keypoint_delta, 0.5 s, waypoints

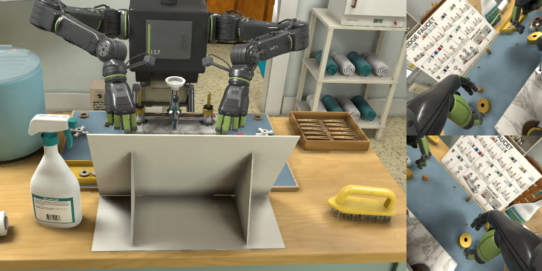R -167 677 1158, 0 100 0, 34 0 -94, 50, tips 15 14 125, 23 79 125, 7 80 125, -10 40 66, -21 39 60. L 106 677 1181, 0 100 0, 25 0 97, 50, tips 15 -14 124, 24 -80 125, 6 -79 125, -10 -41 66, -22 -39 59. Base. Camera 744, 3 50 86, 100 -7 0

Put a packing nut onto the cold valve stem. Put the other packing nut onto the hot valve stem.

R501536501502499496498500504t500500500m500500500r500500499l500500500 L501537501500500500501500500t500500500m500500500r500500500l500500500
